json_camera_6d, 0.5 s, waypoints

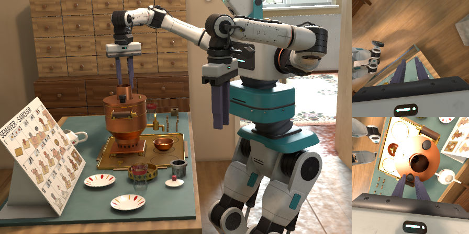R -195 -122 1914, 4 96 28, -97 11 -23, 31. L 123 15 1325, 4 96 28, -49 26 -83, 31. Base. Camera 675, -4 -96 -28
{"right": {"position": [-0.195, -0.122, 1.914], "rotation": [0.253, 0.261, -0.932, -0.967, 0.111, -0.231], "gripper": 0.031}, "left": {"position": [0.123, 0.015, 1.325], "rotation": [0.868, 0.102, -0.485, -0.494, 0.259, -0.830], "gripper": 0.031}, "base": [0.000, 0.000, 0.000]}

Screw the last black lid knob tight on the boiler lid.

{"right": {"position": [-0.196, -0.150, 1.906], "rotation": [0.623, 0.193, -0.758, -0.781, 0.205, -0.589], "gripper": 0.031}, "left": {"position": [0.123, 0.015, 1.325], "rotation": [0.868, 0.102, -0.485, -0.494, 0.259, -0.830], "gripper": 0.031}, "base": [0.000, 0.000, 0.000]}
